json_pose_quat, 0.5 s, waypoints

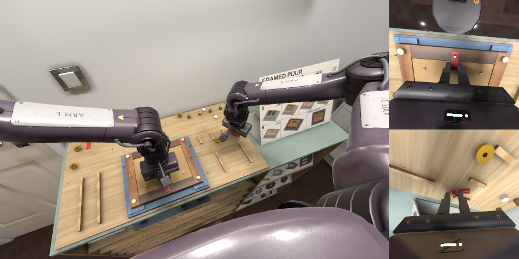R 488 -369 34, 20 -31 -93, 84 54 0, 18. L 367 -5 66, -13 0 -99, 0 100 1, 15. Base. Camera 127 -29 633, 58 -22 -78, -35 -94 0
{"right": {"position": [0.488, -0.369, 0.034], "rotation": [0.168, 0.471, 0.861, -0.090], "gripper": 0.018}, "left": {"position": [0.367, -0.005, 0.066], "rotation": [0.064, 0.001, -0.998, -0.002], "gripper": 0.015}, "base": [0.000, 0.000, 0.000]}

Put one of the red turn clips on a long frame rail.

{"right": {"position": [0.488, -0.368, 0.033], "gripper": 0.000}, "left": {"position": [0.366, -0.006, 0.066], "rotation": [0.065, 0.001, -0.998, -0.003], "gripper": 0.028}}
